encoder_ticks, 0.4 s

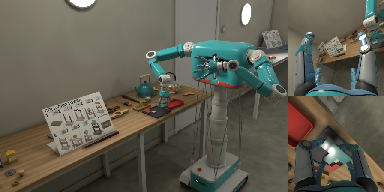R joints 52 66 -80 121 -117 70 -108, 345 -290 75, 3 -2 -100, 100 -3 3, 83, tips 0 -45 123, 20 0 123, 0 51 123, -46 0 123. L joints 41 46 -24 132 -115 43 -79, 425 61 446, 43 -89 -14, -90 -43 -1, 126, tips 0 73 123, 73 0 123, 0 -73 123, -73 0 123. Torso joints 501. Base. Camera 1724 940 864, -64 -68 -36, -71 70 -4
2644,2800,1136,3421,713,2844,823,83,0,-45,123,20,0,123,0,51,123,-46,0,123,2509,2575,1776,3550,744,2537,1144,126,0,73,123,73,0,123,0,-73,123,-73,0,123,501,0,0,2048

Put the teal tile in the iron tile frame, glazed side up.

2632,2779,1123,3390,713,2830,783,68,0,-28,120,2,0,115,2,26,120,-21,0,118,2509,2575,1776,3550,745,2537,1144,126,0,73,123,73,0,123,0,-73,123,-73,0,123,501,0,0,2048
